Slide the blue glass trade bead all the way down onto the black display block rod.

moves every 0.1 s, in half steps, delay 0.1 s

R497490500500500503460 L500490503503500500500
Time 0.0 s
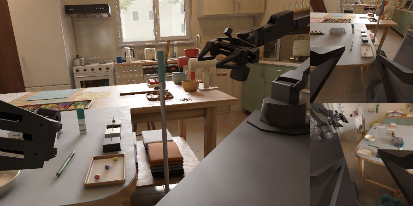C513 R534513405415529455448477582066 L461524325499533594596526492066

R488492495506494500460
R472494484516486497467
R445500469530472492500
R419506455544458490500
R401516444554446489500
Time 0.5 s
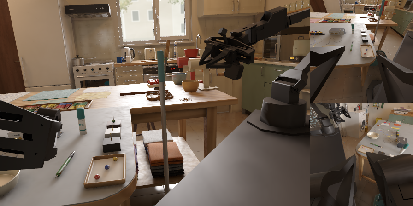C513 R530515402421537451440471575021 L461524325499533594596526492066

R394524439559438490500
R393530438558434493500
R394534439560432497500
R394536439558432502500
R393538441558430504500
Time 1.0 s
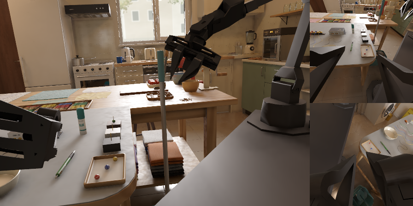C513 R509522391448564443415456528021 L461524325499533594596526492066

R392542443559430506500
R392544446559432509500
R392550449560434510500
R394554451562436512500
R396564454565438512500
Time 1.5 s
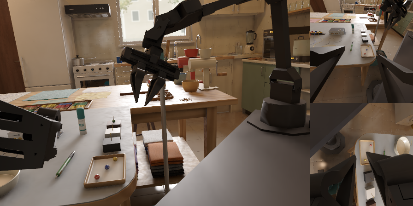C513 R488534380472585455417455467021 L461524325499533594596526492066

R400574458567440512500
R413580466565446509500
R428578476561456507500
R447564486551466505500
R462546494539476505500
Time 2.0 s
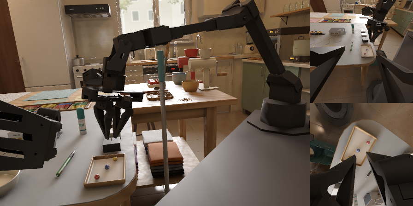C513 R471552373480597487440477423021 L461524325499533594596526492066

R475524496525484504500
hold
hold
R490482498501498504500
hold
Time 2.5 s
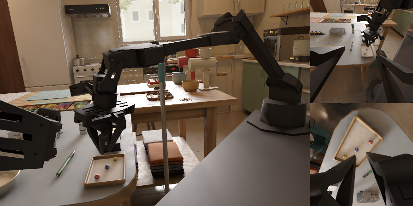C513 R468559373481598500447489416021 L461524325499533594596526492066

hold
R494492503
R495510510
R496524514499500501500
R493526517
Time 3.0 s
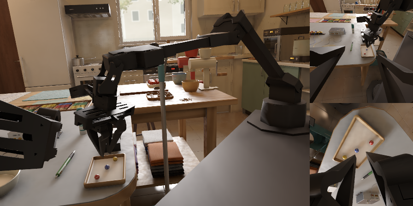C513 R468562373481598500448490415021 L461524325499533594596526492066

R491526517
R491530511
R491526505500500503500
R490514501501500501500
hold
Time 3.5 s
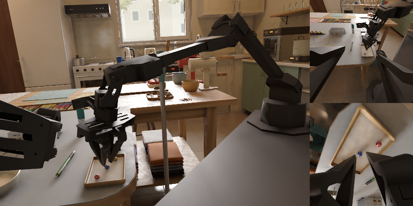C513 R468569376481598500447490416021 L461524325499533594596526492066

hold
hold
R490482498
R490482498501500504500
R489482499
hold
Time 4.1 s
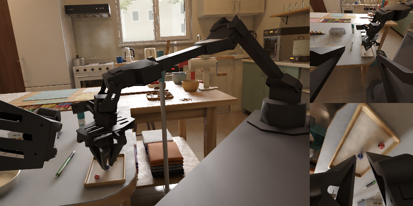C513 R468571376483598501447492416021 L461524325499533594596526492066

hold
R492482497500500506500
hold
hold
R492482494498500504488
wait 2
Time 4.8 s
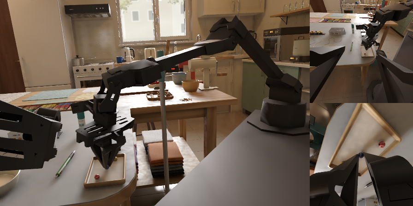C513 R467571376482598502447492416011 L461524325499533594596526492066

hold
R493482495498500504497
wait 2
R492458494501498513500
R489434497506496522500
R489412502513492532500
R487394512516490539500
R485388525520490544500
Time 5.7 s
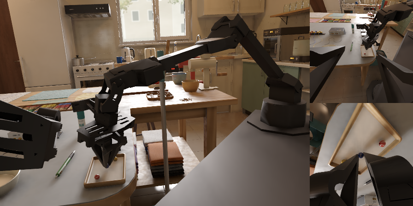C513 R467569377478597506448494415011 L461524325499533594596526492066

R485394540522490545500
R486404553525488545500
R485410564523486544500
R488418573525484542500
R489426580526482541500
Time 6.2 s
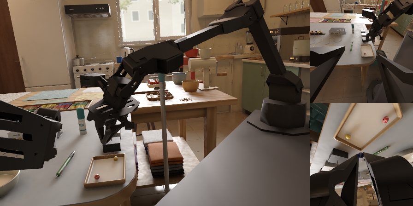C513 R466557385454587519456497410011 L461524325499533594596526492066

R490440593526478538500
R489452596525476534500
R493470582521476527500
R494480559517478519500
R496482531
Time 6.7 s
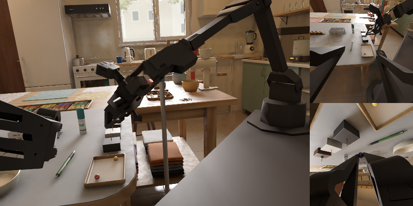C513 R465553402435571526469506405011 L461524325499533594596526492066

hold
hold
hold
R494476508497498503500
R493490517496498498500
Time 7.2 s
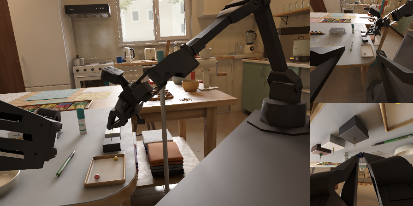C513 R465556406432569526475511404011 L461524325499533594596526492066

R493500519493496495500
R493502517490498495500
R495500510
R497496503494498500500
hold
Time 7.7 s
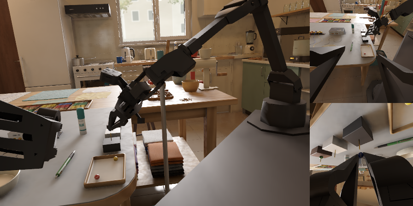C513 R465558409434572522477509403011 L461524325499533594596526492066

hold
R497494500500498506500
R497496500501498507500
R497498500
R497500500
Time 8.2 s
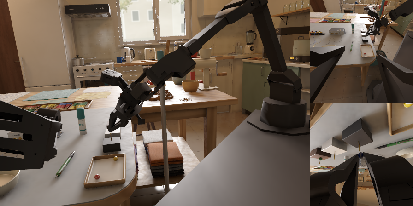C513 R465559409434572521478508403011 L461524325499533594596526492066

R499504499501496501500
R500506500501498499500
R500504500
hold
hold
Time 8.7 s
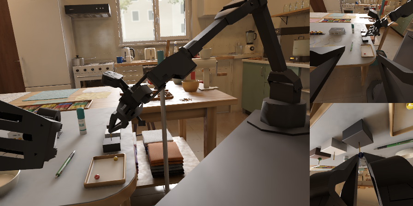C513 R465560409433571521479509403011 L461524325499533594596526492066

R499494501499500501500
R497486503500500503500
R497488503
R497494503501502501500
R498498504500502500500
R500504503501500499500
R499504501
R497500500500500500500
R497494500
hold
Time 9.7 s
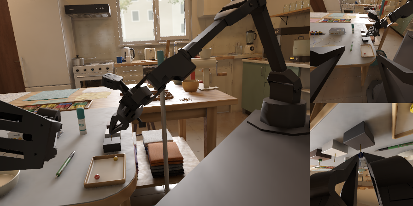C513 R465561410434572522479510403011 L461524325499533594596526492066

hold
R497500497
R497508494499498501500
R497516494
R497516494
R497514497
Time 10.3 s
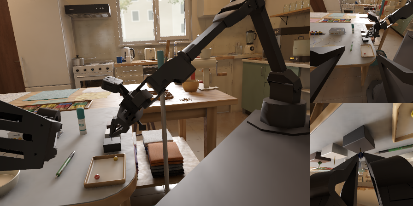C513 R465564409434572521479510403011 L461524325499533594596526492066

R497508497
hold
hold
R496488496500498503506
R496476496498498504500
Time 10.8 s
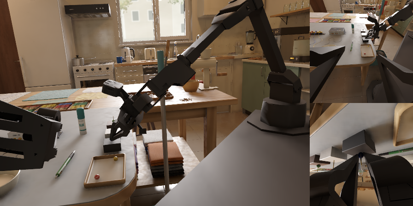C513 R465566409434572521480510403012 L461524325499533594596526492066

R495462494497498506500
R495450494497498508500
R493446495
hold
hold
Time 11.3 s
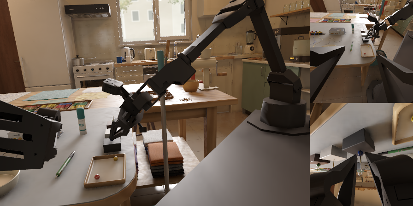C513 R465564409434572520480509402017 L461524325499533594596526492066

hold
R499444493498500507540
R508426490498500507540
R521398487498500507540
R529380482498500507513
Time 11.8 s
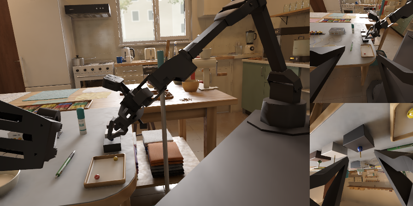C513 R466561409434572520480510402057 L461524325499533594596526492066

R532384485
R529398487
R520426493
hold
R504462499
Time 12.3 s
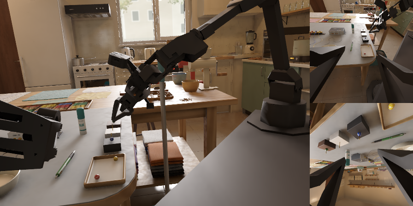C513 R471547407433572521480510402066 L461524325499533594596526492066

R501468499497500506500
R500466497
hold
hold
hold
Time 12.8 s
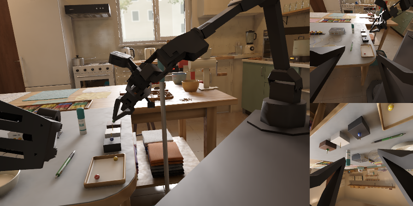C513 R472547407434572520480509402066 L461524325499533594596526492066

hold
hold
hold
hold
hold
